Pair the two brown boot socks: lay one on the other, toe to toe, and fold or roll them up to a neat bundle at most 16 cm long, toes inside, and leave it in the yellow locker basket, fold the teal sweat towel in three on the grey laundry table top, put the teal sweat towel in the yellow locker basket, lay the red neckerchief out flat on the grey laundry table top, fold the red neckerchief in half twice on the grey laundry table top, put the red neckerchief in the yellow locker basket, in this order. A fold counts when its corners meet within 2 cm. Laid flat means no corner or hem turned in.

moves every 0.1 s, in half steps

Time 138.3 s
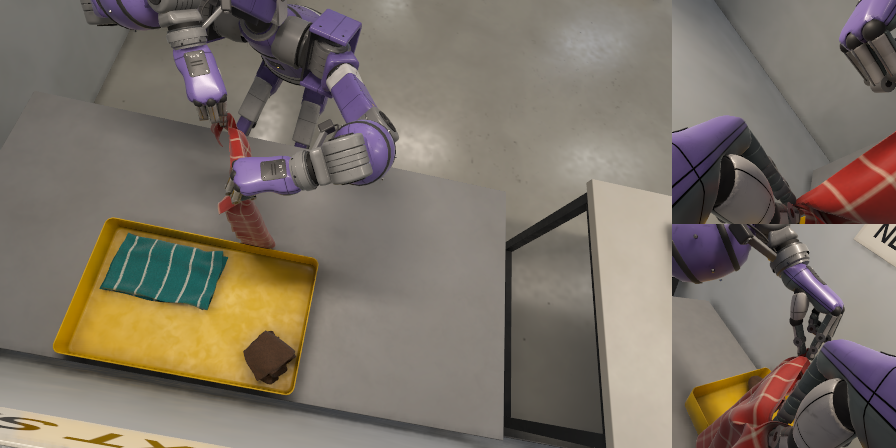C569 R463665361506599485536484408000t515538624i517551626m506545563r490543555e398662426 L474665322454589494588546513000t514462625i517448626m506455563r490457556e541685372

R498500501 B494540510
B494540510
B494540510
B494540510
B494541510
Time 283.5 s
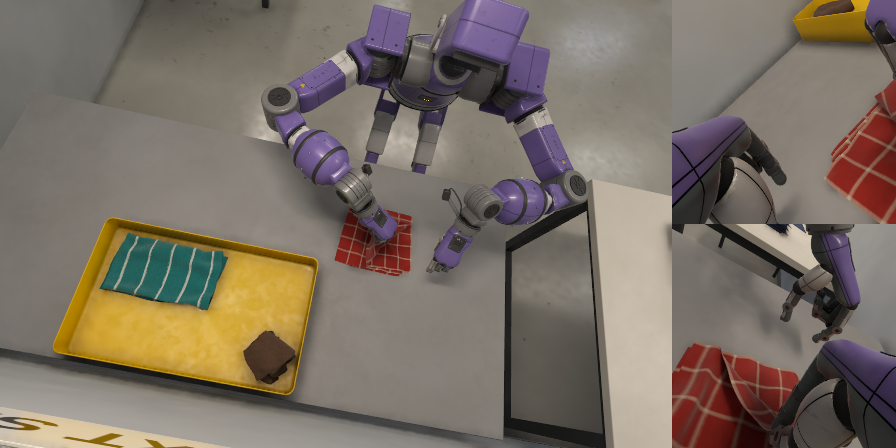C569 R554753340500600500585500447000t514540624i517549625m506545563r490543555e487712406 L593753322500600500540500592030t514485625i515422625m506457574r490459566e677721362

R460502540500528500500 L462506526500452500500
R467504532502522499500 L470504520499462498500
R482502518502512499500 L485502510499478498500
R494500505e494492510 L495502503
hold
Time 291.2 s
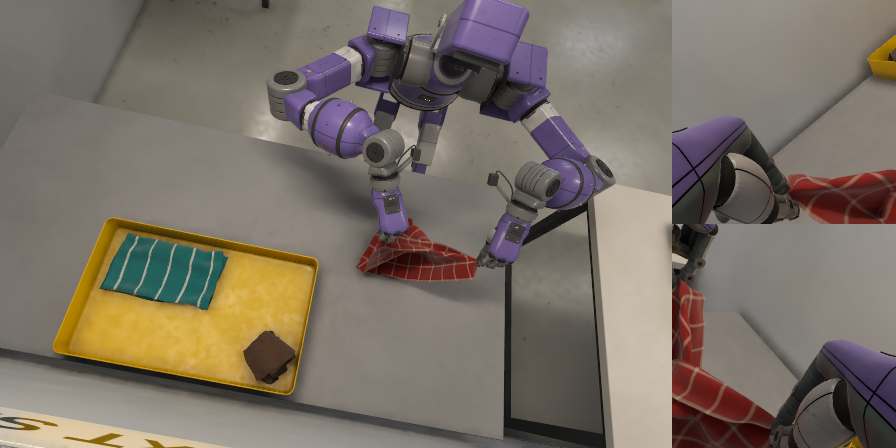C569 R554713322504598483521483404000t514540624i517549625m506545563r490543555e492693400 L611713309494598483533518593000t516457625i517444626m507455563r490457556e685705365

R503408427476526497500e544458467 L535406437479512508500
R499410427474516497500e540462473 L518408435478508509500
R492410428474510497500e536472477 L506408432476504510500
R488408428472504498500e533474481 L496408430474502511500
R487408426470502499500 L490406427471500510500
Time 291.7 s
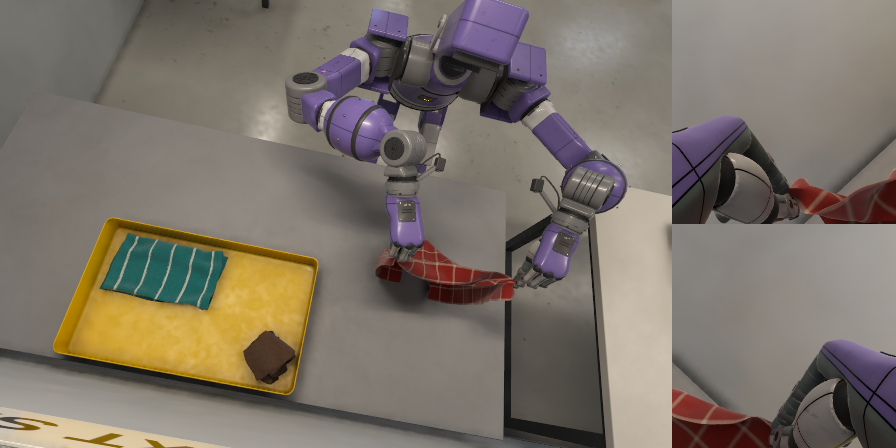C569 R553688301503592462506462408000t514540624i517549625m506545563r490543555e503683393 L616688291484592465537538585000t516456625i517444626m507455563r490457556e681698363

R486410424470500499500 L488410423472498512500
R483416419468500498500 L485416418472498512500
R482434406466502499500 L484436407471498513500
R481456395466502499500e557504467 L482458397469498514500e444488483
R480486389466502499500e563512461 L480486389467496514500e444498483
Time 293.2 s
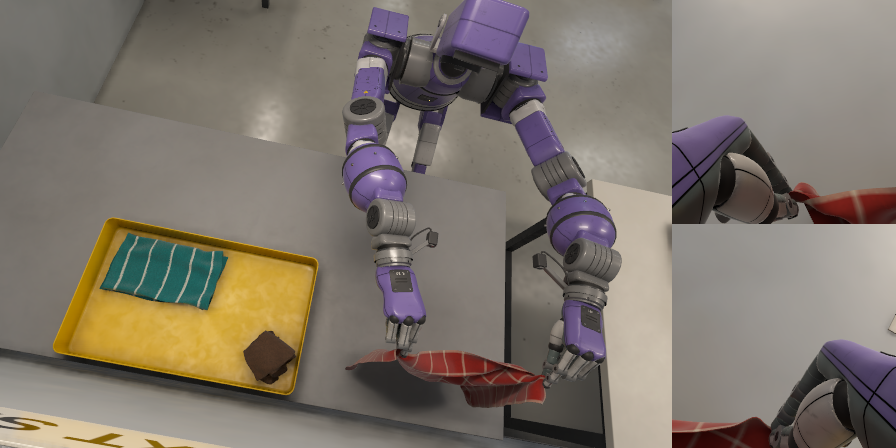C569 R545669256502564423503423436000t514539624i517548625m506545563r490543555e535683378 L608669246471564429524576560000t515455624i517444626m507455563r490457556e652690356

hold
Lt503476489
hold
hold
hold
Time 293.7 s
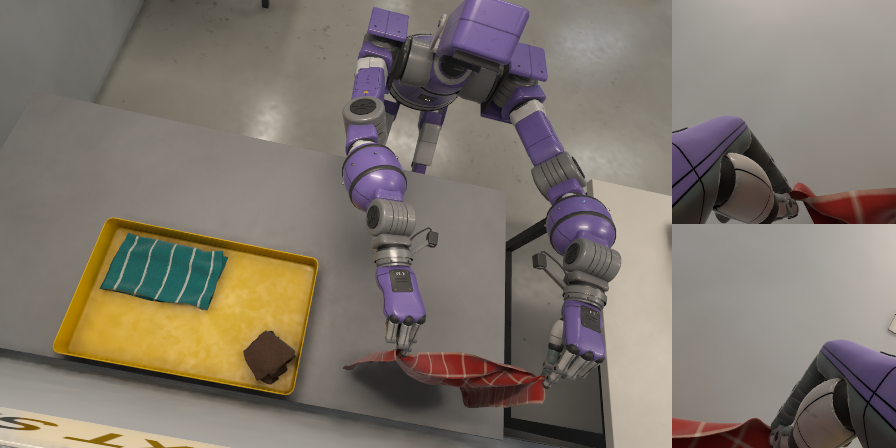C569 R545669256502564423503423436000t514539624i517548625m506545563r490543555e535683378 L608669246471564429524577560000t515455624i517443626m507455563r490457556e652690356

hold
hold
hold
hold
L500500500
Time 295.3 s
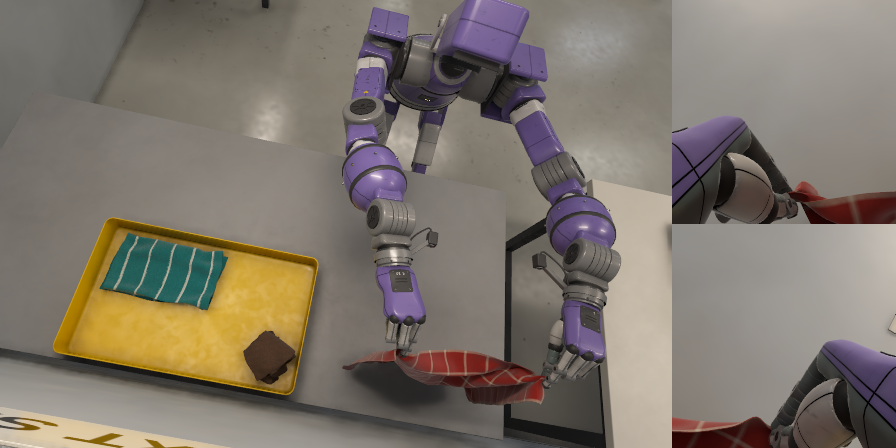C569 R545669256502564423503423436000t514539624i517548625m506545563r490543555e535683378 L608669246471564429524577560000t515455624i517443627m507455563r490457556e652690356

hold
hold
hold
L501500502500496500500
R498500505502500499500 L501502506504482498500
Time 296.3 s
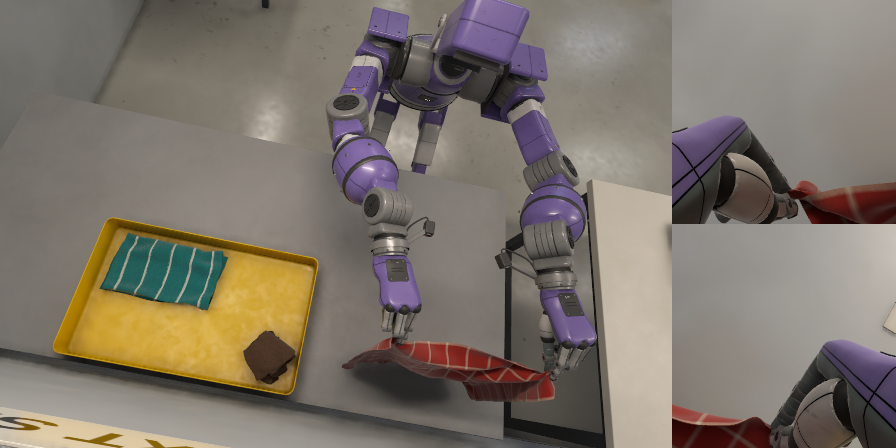C569 R544669262503567426503426433000t514539624i517549625m506545563r490543555e526684380 L611669249509569428492573568000t515455624i516443627m507455563r490457556e646690355

R493502522506500499500 L502500513506446499500
R494502519504500500500 L502502513504454500500
L502500508503472501500
L502504504502488499500
hold
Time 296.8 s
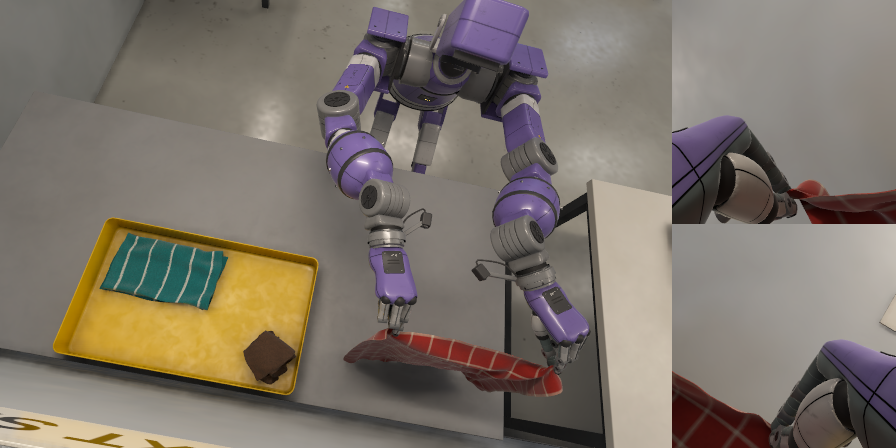C569 R542669265503569428502428431000t514539624i517549625m506545563r490543555e521684382 L612669252527570434473571565000t515454624i517442627m507455563r490457556e629683359

hold
hold
hold
R501498502 L501498502
L499498503
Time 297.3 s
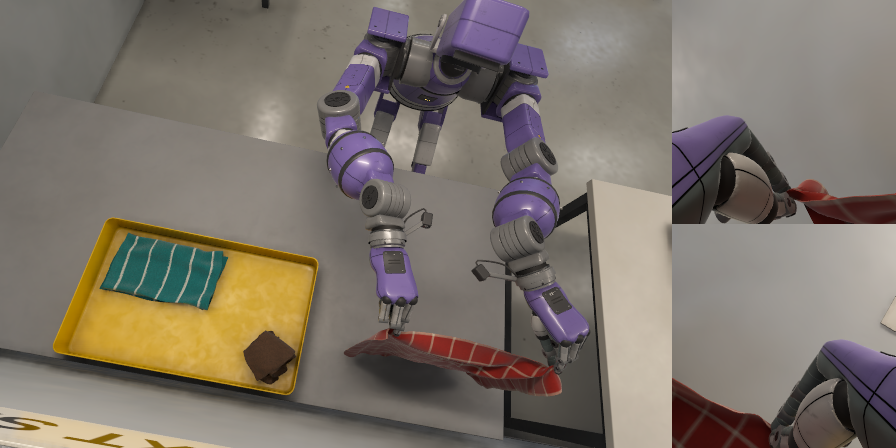C569 R543669265503569428502428431000t514539624i517549625m506545563r490543555e521684382 L612669252527570434473571565000t514453624i517442627m507455563r490457556e629683359

R500498500
hold
hold
hold
hold
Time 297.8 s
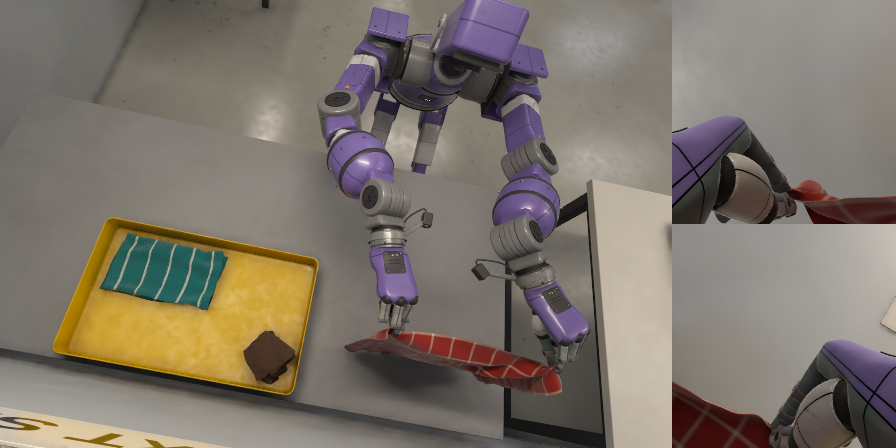C569 R543669265503569428502428431000t514539624i517549625m506545563r490543555e521684382 L612669252527570434473571565000t514454624i517442627m507455563r490457556e630683359

hold
hold
hold
hold
hold
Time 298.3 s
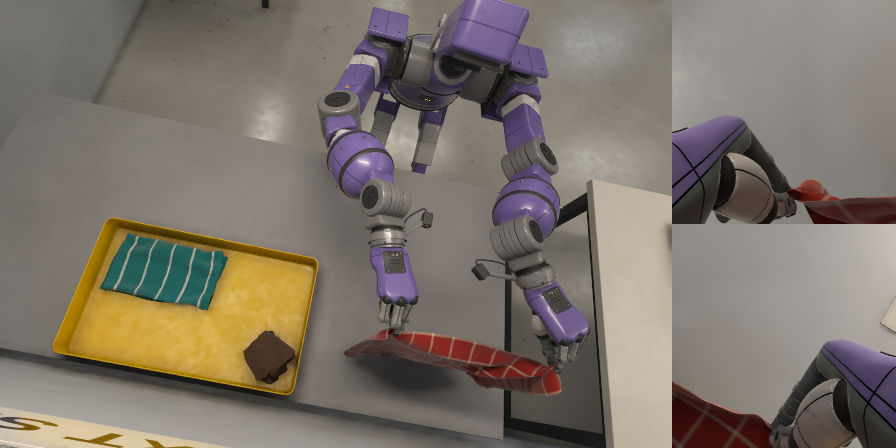C569 R543669265503569428502428431000t514539624i517549625m506545563r490543555e521684382 L612669252527570434473571565000t514454624i517442627m507455563r490457556e630683359

hold
hold
hold
hold
hold
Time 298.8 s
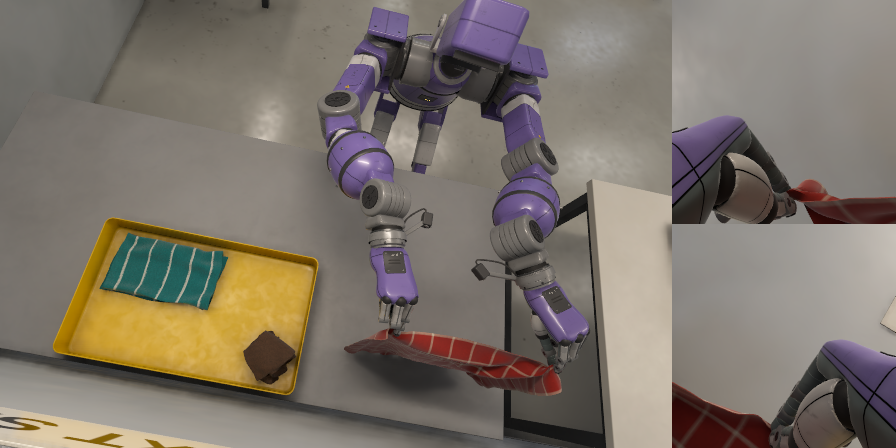C569 R543669265503569428502428431000t514539624i517549625m506545563r490543555e521684382 L612669252527570434473571565000t514454624i517442627m507455563r490457556e630683359

hold
hold
hold
hold
hold
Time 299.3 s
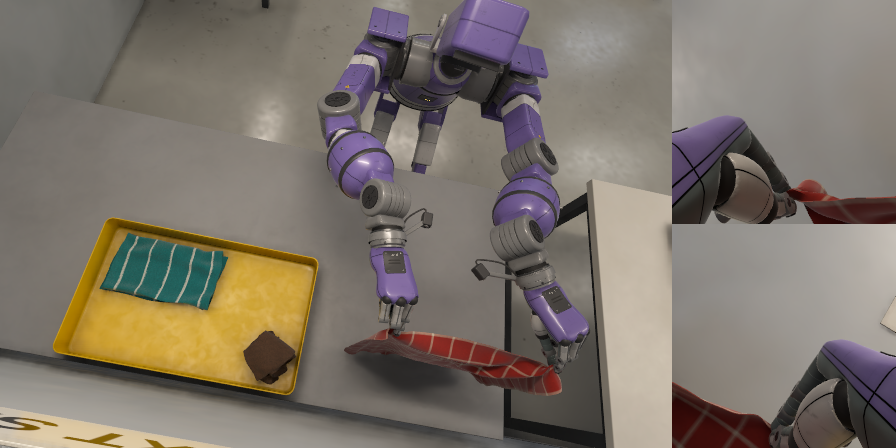C569 R543669265503569428502428431000t514539624i517549625m506545563r490543555e521684382 L612669252527570434473571565000t514454624i517442627m507455563r490457556e630683359

hold
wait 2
R498504487 L501504488498512501500
R497516481 L502514486498522501500
R502544499507500501500 L508544503505514502500
R506568529517500503500e451522518 L509568531513500504500
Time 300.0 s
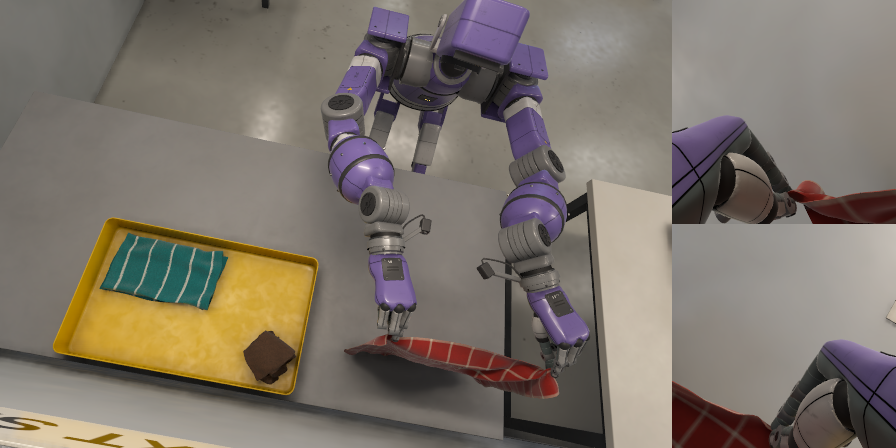C569 R543673263503571429503429429000t514539624i517549625m506545563r490543555e522686381 L612673251521571433479570568000t514454624i517442627m507455563r490457556e638688356

R508564568523498502500e427516533 L510564569522488509500e556540492
R514550598530496501500e422508542 L514548598528478511500e548524498
R519538613532496502500e430498544 L519540613529474512500e539516498
R520540611530496503500e443496542 L520542611529474512500e526516498
R519554605528496502500e448504540 L520554602526478511500e529524499
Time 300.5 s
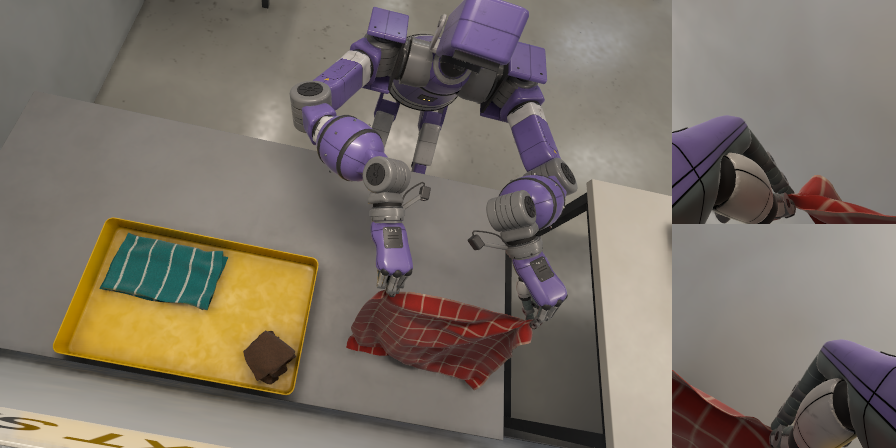C569 R547688288503585447505447415000t514540624i517549625m506545563r490543555e504688391 L617688276523585453461552576000t513454624i517442627m507455563r490457556e650697355

R516566597525496501500e452512538 L517566595523482511500e537526502
R513572583521498501500 L513570583518488509500e562486511
R513572574519498502500e480506519 L513572574515492508500e573446519
R516576575519498502500e470524524 L517576574517490507500e569438526
R513582579518498500500e470534524 L518584580518490509500e555454524
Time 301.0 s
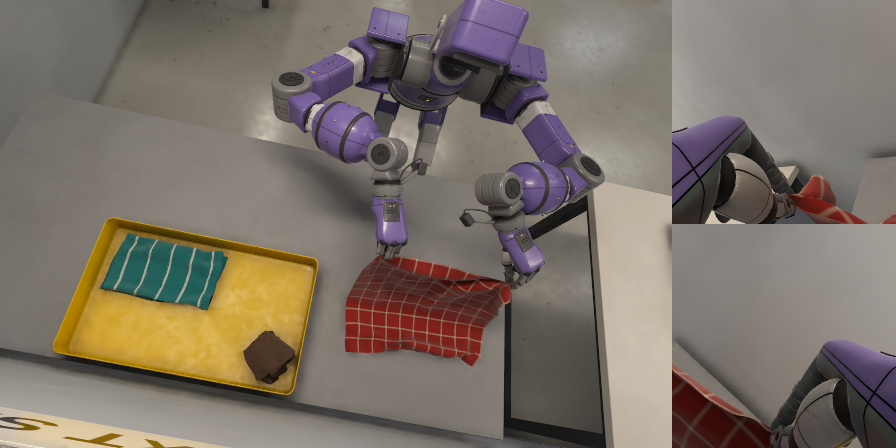C569 R551707311503593463508463407000t513540624i517549625m506545563r490543555e493693400 L620707298520593468450538578000t513454624i517442627m507455563r490457556e666693358

R512582581516498501500e472528528 L515584582516490510500e548466523
R514590585519498502500e473526527 L517590586516490510500e541480519
R515584582517498503500e479524524 L517584583516490510500e535492516
R515586582517498503500e482526522 L517584583516490510500e528492515
R515586582518498500500e485528519 L515586582516492510500e523480515
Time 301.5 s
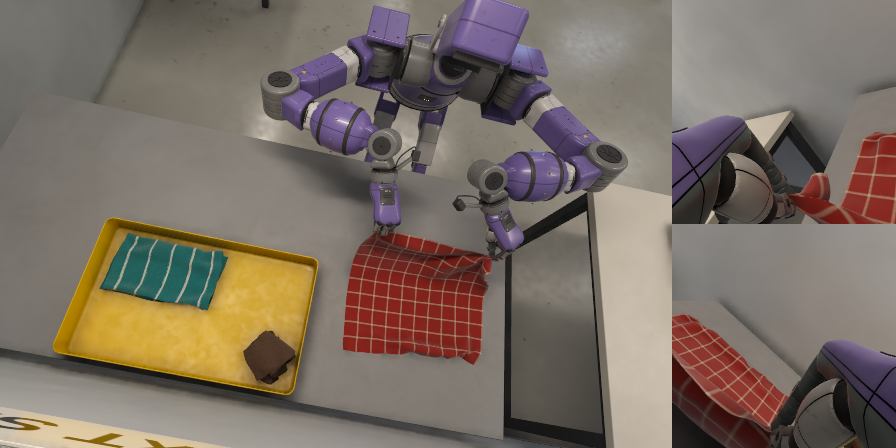C569 R554730333502597477510477403000t513540624i517549625m506545563r490543555e486700407 L624730321514597481441523577000t513454624i517442627m507455563r490457556e677688363

R515588582518498500500e488528517 L516586584514492511500e517472516
R514586580517500503500 L517586581514492511500e517486512
R515586578517500503500 L516586580514496511500e511496508
R513578570514500502500 L515578569513498507500e508506503
R510562555512498501500 L511562557510498506500
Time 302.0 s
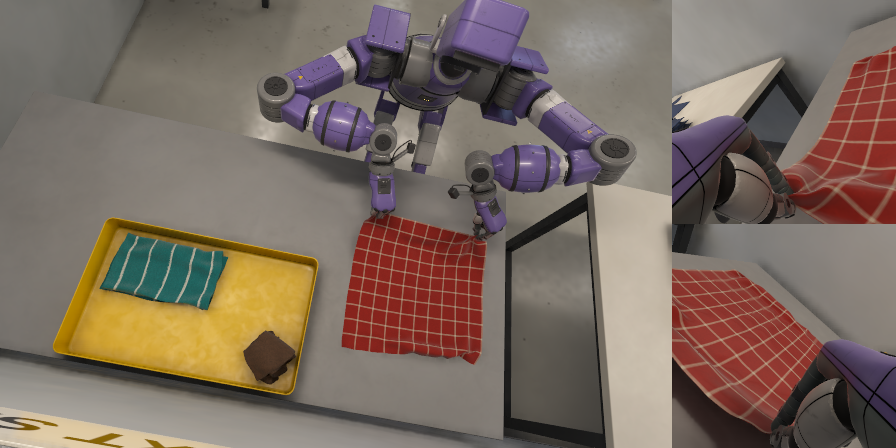C569 R558753355501600491510491401000t513540624i517549625m506545563r490543555e484709410 L628753343506600493436509576000t513454624i517442627m507455563r490457556e681685365

R507542537 L506542539507500505500
R505532527505500502500 L506532529
R504520516504500500500 L503518514503500501500
R502508508 L501508506
hold
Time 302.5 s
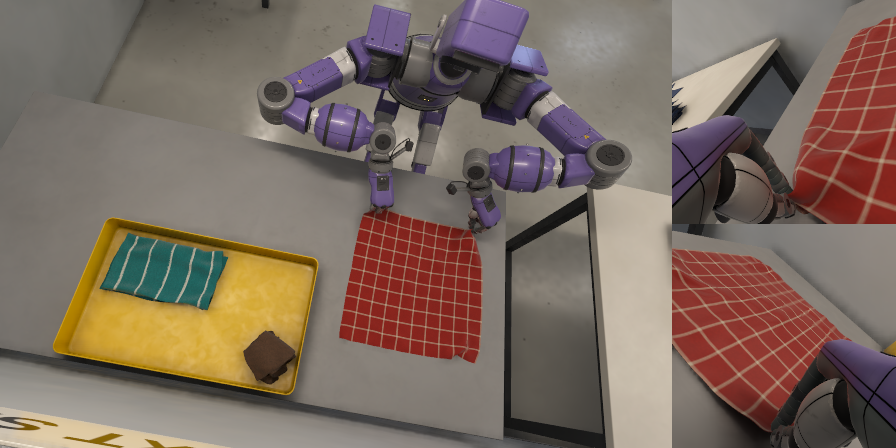C569 R560760362501600495511495401000t513540624i517549625m506545563r490543555e484712411 L629760349503600496436505576000t513454624i517442627m507455563r490457556e682689365

hold
hold
hold
R499500498
L501500497
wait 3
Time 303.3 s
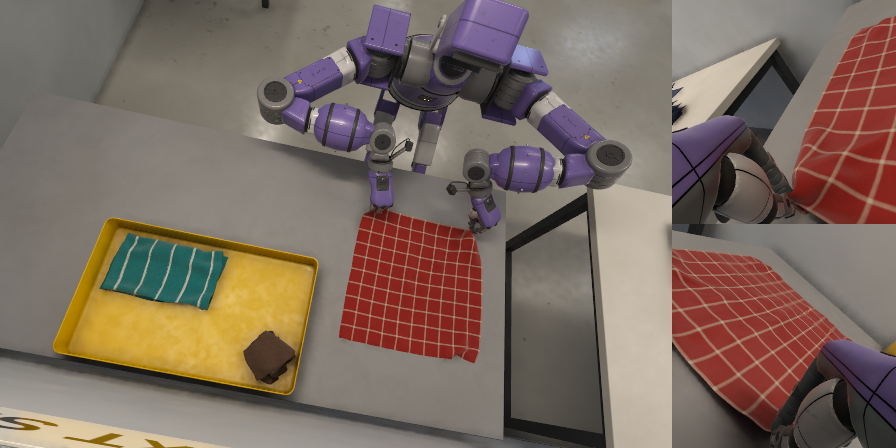C569 R559760361501600495511495401000t513540624i517549625m506545563r490543555e483712411 L629760349503600496436505577000t513454624i517442627m507455563r490457556e682689365

L504500498
R497498499t504514494i503487494m500499502r500500502 L506498499t504488494i503520492m500500502r500500502
Rt502491501i499513502m500499506r500499505 L506498499t502512501i499497499m500500504r500501505
R498498501t502477501i498530501m500498508r500497509 L506498499t501528501i497478499m500501510r500500507
R498498501t502468501i498531501m500499508r500498508 L506498499t501534501i496472499r500502508
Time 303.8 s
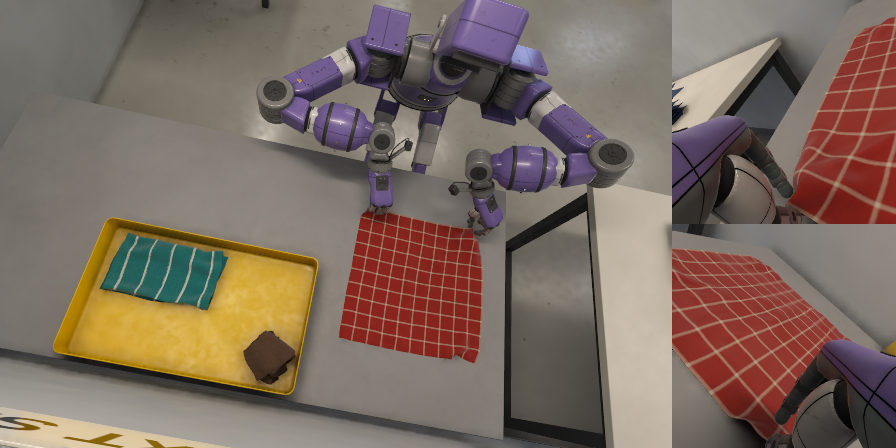C569 R559760361501600495511495401014t515526625i515568626m506543570r490541563e483712412 L631760349503600496436505576013t515471625i516431626m507456570r490458562e683689366

R497498499i499522499m500500505 L506498499t500527500i498477499m500501507r500502506
R497498499t500488499i500511499m500501503r500500502 L504498500
R498498501t500497500 L504498500t500505500i500498500
R498496501m500500501 L506498499
R497494499 L505494497
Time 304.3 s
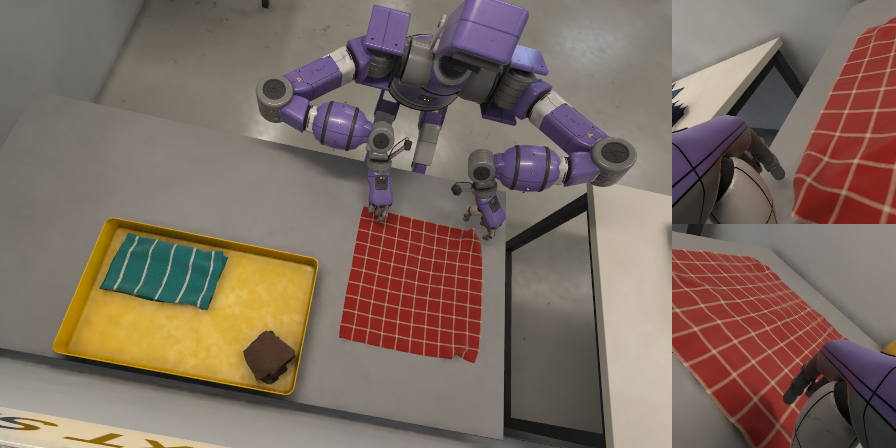C569 R558759361501600495511495401040t515509624i515584625m506544574r490540566e483712412 L632759349503600496436505576040t515491625i515415625m507457575r490460566e685689367

R495482494503504501500 L505482493501508502500
R490466485505508502500 L504466482504516503500
R485452465505512502500 L503452462504530504500
R478448444505516502500e512464480 L501448441506542504500e547482544
R474468421504516500500e515476477 L500468420504548503500
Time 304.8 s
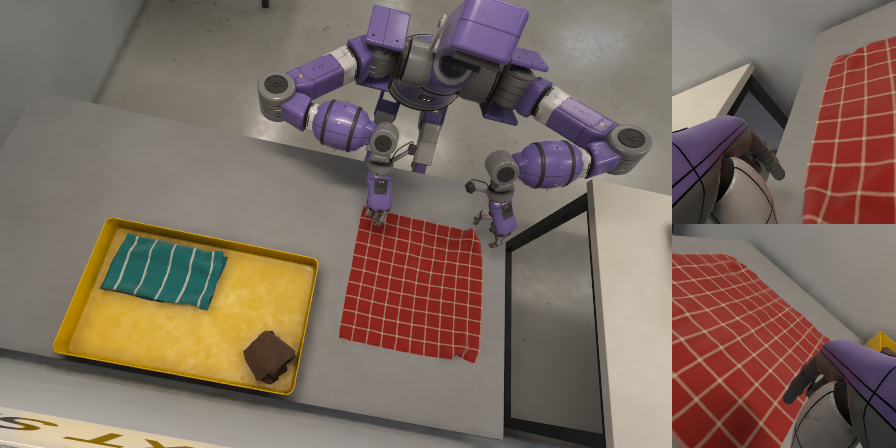C569 R554749352500600499501499400040t515509625i515584625m506544574r490540566e484706410 L633749339500600500457500590040t516491625i515416625m507457575r490460566e694686374

R473494406502516499500e520494469 L496492403501550502500e528526515
R472510400500514500500e522504469 L494508395500550500500
R472510395500514500500 L495510393498550501500
R473508402498514501500 L496508399498548501500
R474508408498514501500 L497508405498546501500
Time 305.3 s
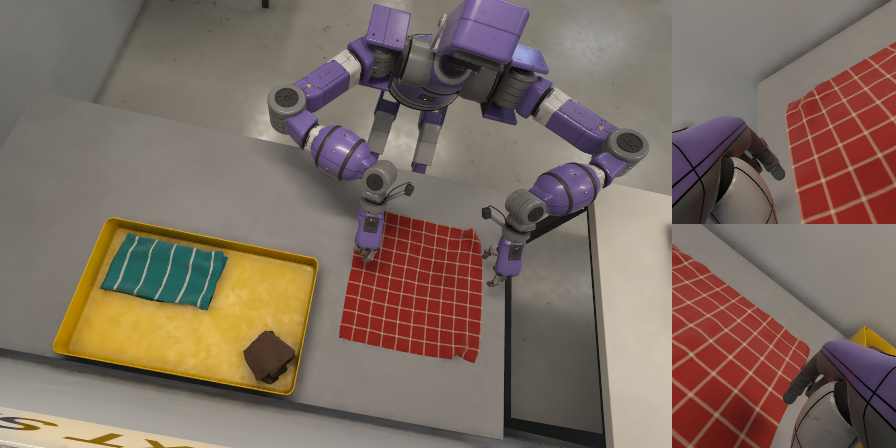C569 R547750326500600501488501401040t515509625i515584625m506544574r490540566e491706400 L632750312501600501501499600040t516491625i515416625m507457575r490460566e697691375

R480506425498512501500 L495508424496536502500
R485506449498508501500 L495506446497526504500
R493504477 L498502474
R496502493 L498500492498504501500
hold
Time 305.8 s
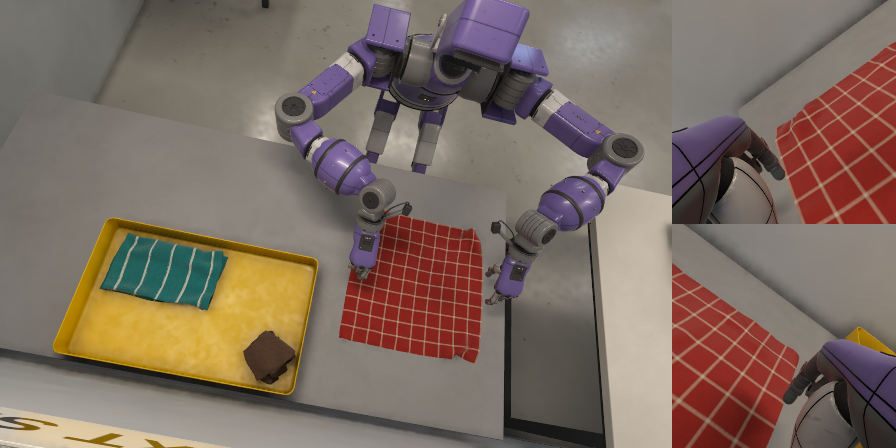C569 R544751317500600500483500401040t515509625i515584625m506544574r490540566e496707396 L631751302500600500517500598040t516491625i515416625m507457575r490460566e695693373

L500502500
hold
hold
L499502503
hold
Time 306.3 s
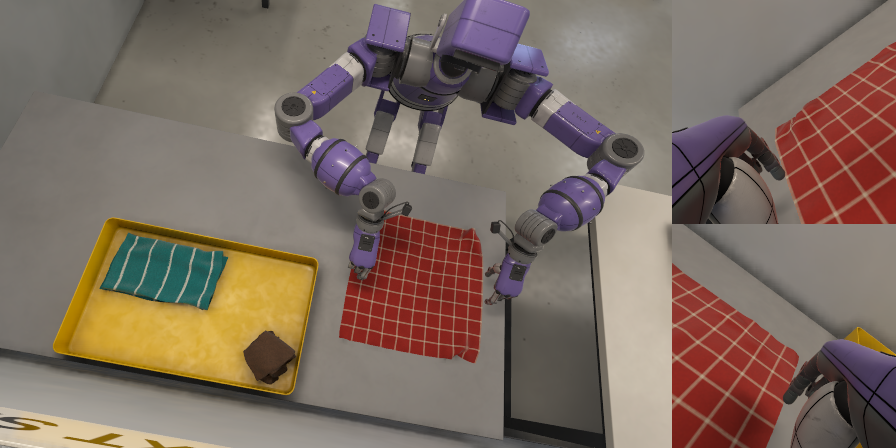C569 R544751317500600500483500401040t515509625i515584625m506544574r490540566e496707396 L631751302499600499517501599040t516491625i515416625m507457575r490460566e695693373

L501502502502500499500
hold
hold
hold
R501522497i500499500e501502497 L498520496t500498500i500503500e496500493
R500546496502502499500t500506500i500493500m500500499r500500499 L496544493
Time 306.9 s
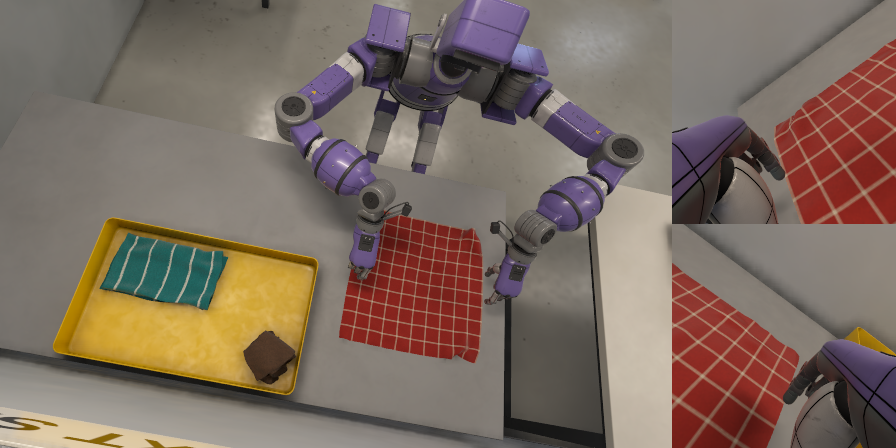C569 R544753317500600500483500401040t515509625i515584625m506544574r490540566e496707396 L631753302500600500517500599040t516491625i515416626m507457575r490460566e694693373

R500562496t500501500i500498500m499500500r500500501 L496562493i500502500
R500566496t500504500i500495500m499500500r500500501 L497566495502500499500t500502500i500501500
R501550497t500500499i500502500m500500501 L496550497t500496499i500506499m500500499r500500499
R500530500 L497528499t500500499i499500500r499500500
Rt500499500 L500512500t500498500i500502500r500500499
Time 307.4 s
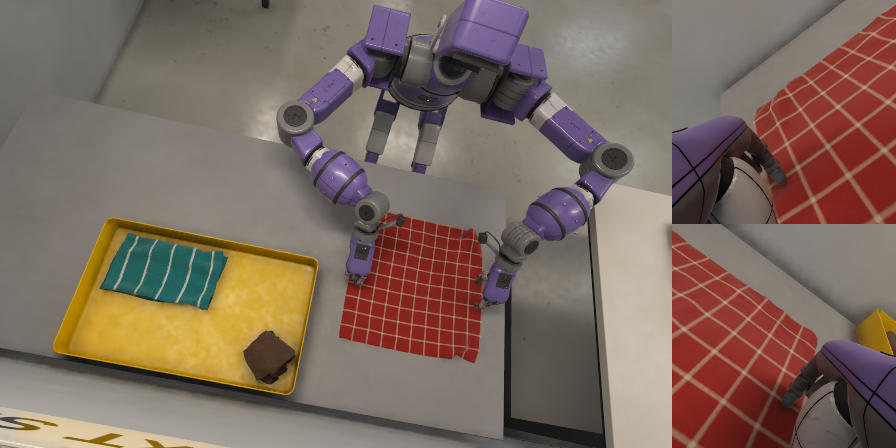C569 R544766316500600501482501402034t515512624i515580625m506543574r490540567e497714395 L630766301500600501517499598034t516488624i515422625m507457574r490460566e692698370

R501508502 L503508501t499500500i500496500r500500501
Li500496500m500500501
Ri500502500
Li500496501
Li500496501
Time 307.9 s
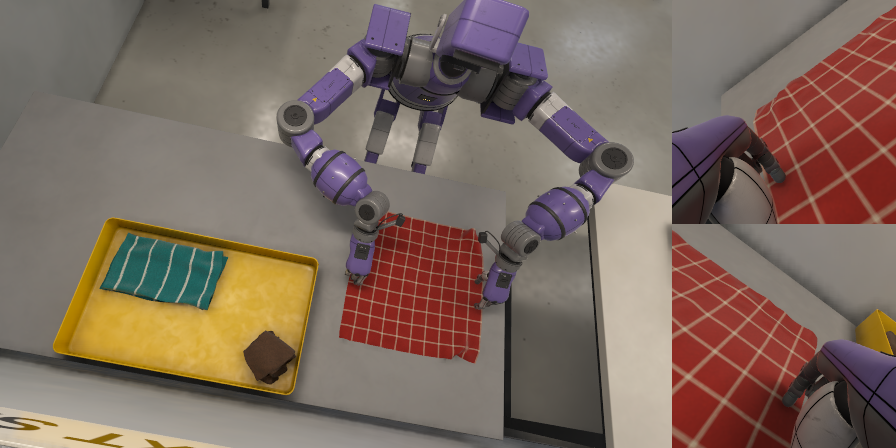C569 R544766316500600500482500402035t515512624i515581625m506544575r490540567e496714395 L630766301500600500517500599035t515488624i515419625m507457575r490460567e692699370

hold
R500510500502500499500
hold
Rt501499500i500502501
R500510500503500501500
Ri500503500
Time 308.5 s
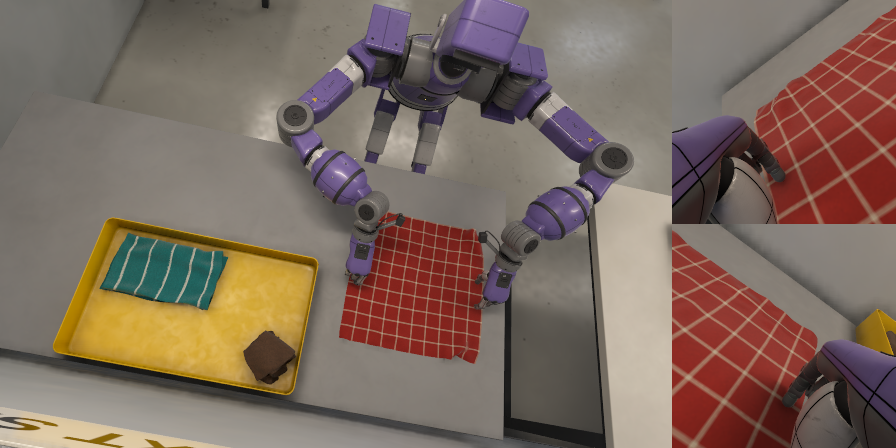C569 R544766316501600500482500402035t515512624i515581626m506544575r490540567e497714395 L630766301500600500517500598036t515488624i515418626m507457575r490460567e692699370

Ri500503500
hold
Rt500504500i501497500 Lt500496500i500502500
Rt500505500i501495500 Lt500495500i500504500
R498512501 L501510502502500499500t500495500
R499512503t500505500i500495500 L502512504t500496500i500505500
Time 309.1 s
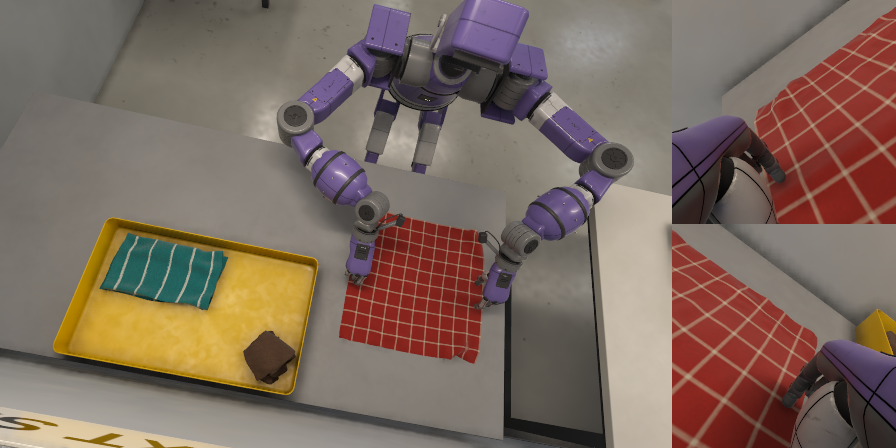C569 R544766316500600500482500402032t515514624i515580625m506544575r490540567e497714395 L630766301500600500517500598031t515484624i515419626m507457575r490460567e692699370

R501512506i500495500 L503512505t500496500
R501512506t500504500 L503512505i500505500
R499512507t500504500i500495500 L504512507t500496500i500505500
R500512509t500504500 L504512507t500496500i500506500
Rt500504500 L504512507t500496500i501506500
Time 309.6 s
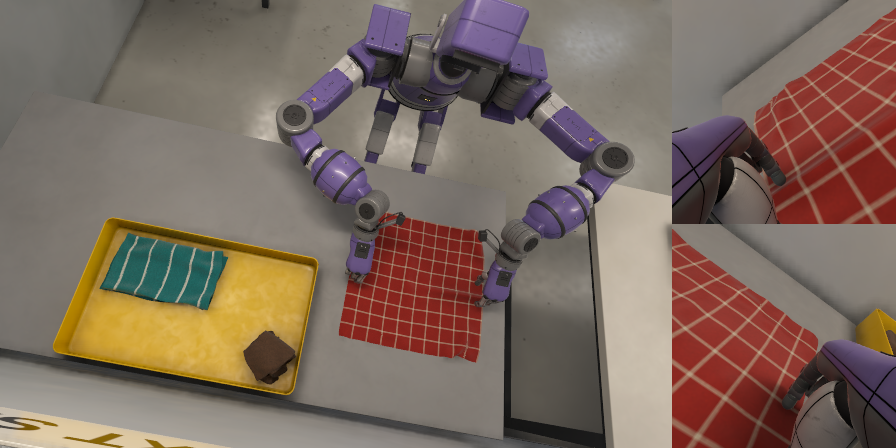C569 R544766317500600500482500402027t515519624i514578625m506544575r490540567e496714396 L630766302500600500517500598025t515480624i514422626m507457575r490460567e693699371

R501512506t500504500i501495500 L502512508t500496500i501507500
R499512507 L502512508t500496500
R500512509t500504500i501494500 L504512507t500496500i500507500
R500512509t500504500 L504512507t500496500i500507500
R502512508i500494500 L504512507t500496500i500507500
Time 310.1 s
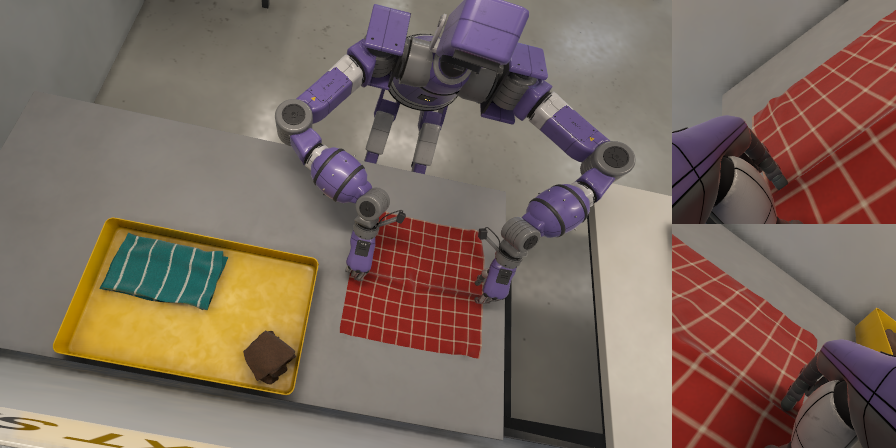C569 R545766318500600500482500402021t515524624i515576626m506544575r490540567e495714396 L630766303500600499517501598018t515475624i514428626m507457575r490460567e694699371

R501512506t500503500i500494500 L504512507t500496500i501508500
R499512507t500503500 L504512507t500496500i501508500
R500512509t500503500i501493500 L503512510t500496500i501508499
R500512509t500504500i501493499 L503514510t500496500i501508499
R500512509i501492499 L502512508t500496500i501508500
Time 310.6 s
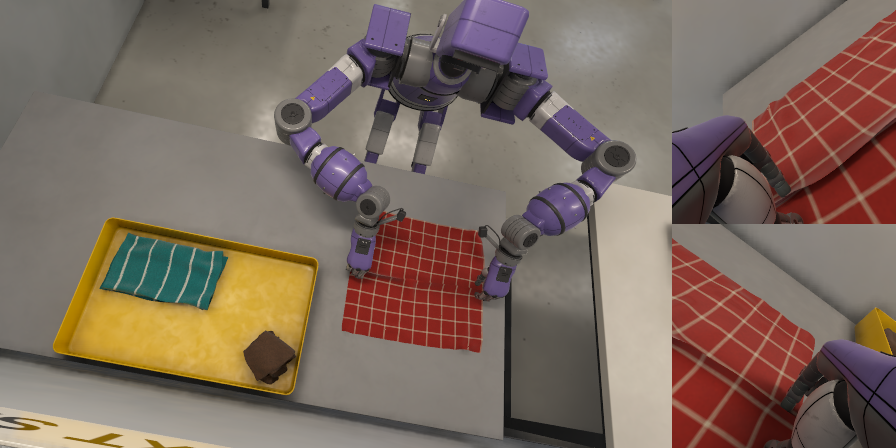C569 R545766319500600500482500402015t515529624i515575626m506543575r490540567e495714397 L631766305500600499517501598006t515469624i515438625m507457575r490460567e695699372

R500512509t500503500 L502512508t500496500
R501512506t500502500i500495500 Lt500496500i501506500
R500512504t500502500i500496500 L503514505t500495500i501508499
Rt500502500i500495500 Lt500495500
Rt500503500i500494500 L502512504t500494499i500502499
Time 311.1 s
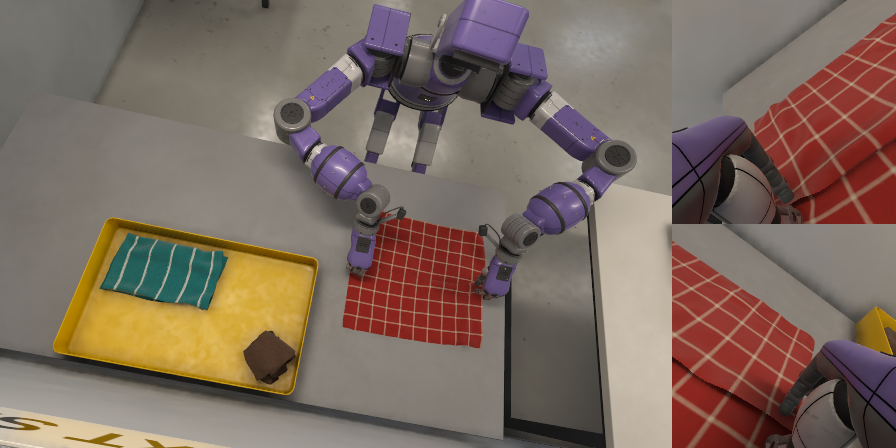C569 R545766320500600500482500402009t515533624i515570626m506543575r490540567e495714397 L631766305500600499517501598000t515464625i516444626m507457575r490460567e695699372

L502512504t500493499
Rt500503500i501492499 Lt500492497i501509497m500500499r500500499
Rt500503500i501491499 Lt501484494i503519493m500500497r500500497
Lt502477490i505527489
R500512504t500503500 Lt502477490i505527488m500500497r500500497
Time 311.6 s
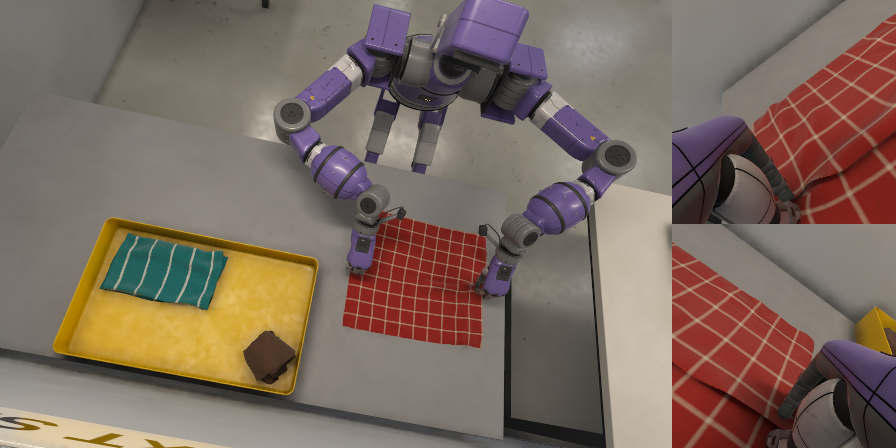C569 R545766320500600500482500402002t516537624i515566626m506543575r490540567e495714397 L631766306500600500517500598000t516461624i516446626m507457572r490460564e695699372

Ri501493499 Lm500500497r500500497
Rt500503500i501493499 Lm500500497r500500497
Rt500503500 Lm500500497r500500497
Rt499503500i500494500 Lm500500497r500499497
Rt499504500 Lm500500497
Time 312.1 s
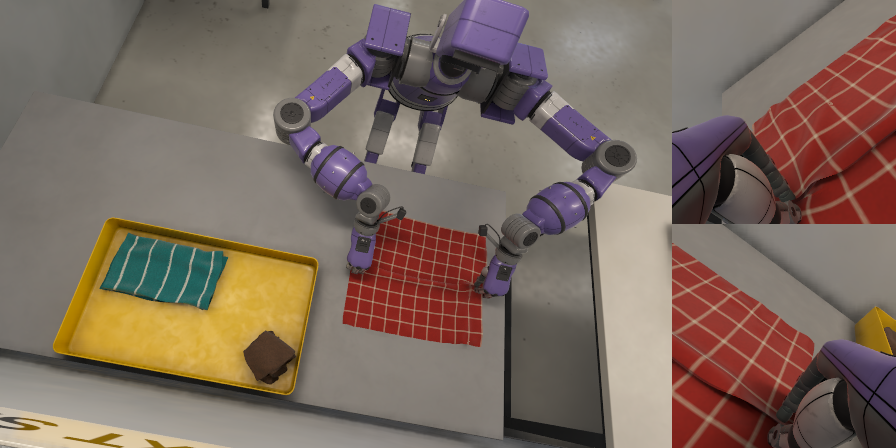C569 R545766320500600500482500402000t516541624i515562626m506543575r490540567e495714397 L631766306500600500517500598000t516461624i517447626m507457568r490460560e695699372

Rt500504500i501493500 Lm500500497r500499497
Rt500504500i501491499 Lm500500497
Rt500503500i501490499 Lm500499498r500499498
Rt500503500i502489498 Lm500499498
Ri502489497 Lm500499499r500499499
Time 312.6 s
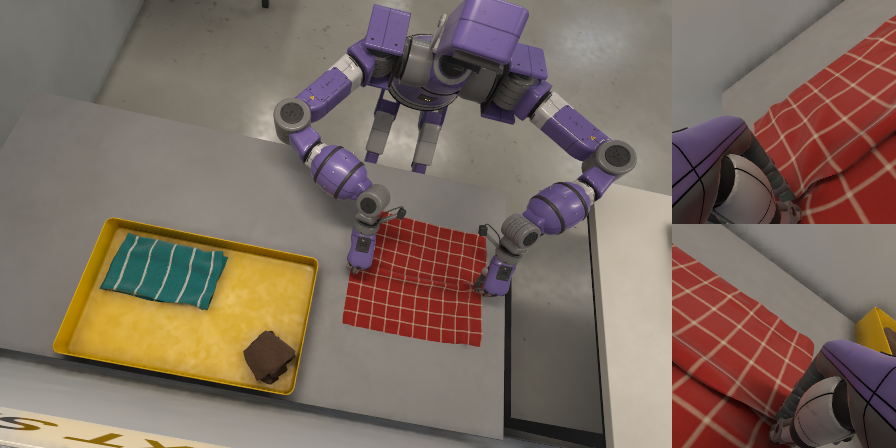C569 R545766320500600500482500402000t515543625i516558627m506544575r490540567e495714397 L631766306500600500517500598000t516461624i517447626m507456564r490458556e695699372

Rt501508497i502487496m500500499r500500499 Lr500499499
Rt502520493i504478492m500500497r500500497
Rt503529488i505471487
Rt503530487i506471486m500500497r500500497
Rm500500497r500500497
